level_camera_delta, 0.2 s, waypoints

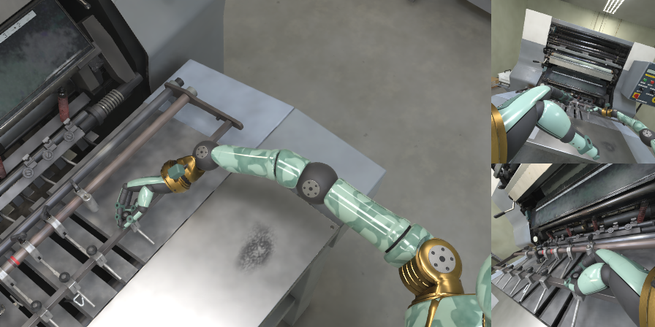R -203 1121 462, -39 35 -85, -83 26 49, 0, tips 14 38 102, 14 46 103, 5 38 52. L 44 830 54, 16 46 87, 98 5 -21, 81, tips 13 10 103, 18 -89 104, 3 -89 105. Camera 2176, 2 88 47, 100 -2 0

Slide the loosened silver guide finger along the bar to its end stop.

R507500508501500500501t502519491i503484492m500500501 L500500500501501501500
